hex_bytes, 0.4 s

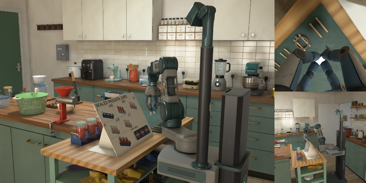R 108 447 1899, 0 100 1, -90 0 44, 10, tips 0 -14 157, 19 0 156, 0 15 157, -18 0 156. Base. Camera 578, 0 17 99, 100 -1 0

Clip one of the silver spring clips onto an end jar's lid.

97D9F33656EF760824FFF800800800800800800800800800800800800800800800
